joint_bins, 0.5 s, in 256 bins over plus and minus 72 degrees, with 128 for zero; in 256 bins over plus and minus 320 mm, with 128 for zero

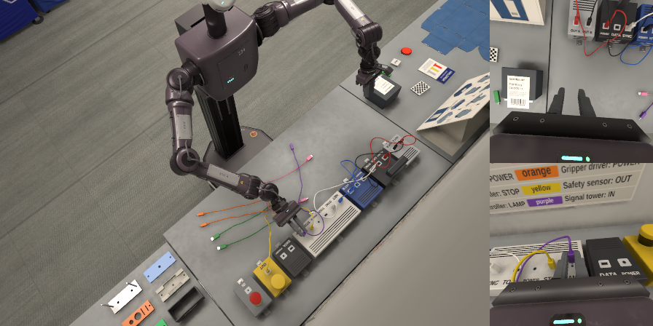R joints 69 40 -109 76 12 -36 -83, 727 -218 88, 92 0 -40, 0 -100 0, 12. L joints 114 73 -113 98 -75 0 -66, 515 412 212, 25 0 -97, 0 -100 0, 26. Torso joints 760. Base. Camera 946 -539 1438, -40 24 -88, 67 74 -10

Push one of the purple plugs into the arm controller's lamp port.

124 124 126 121 134 130 128 0 128 128 128 128 128 128 128 60 128 128 128 128
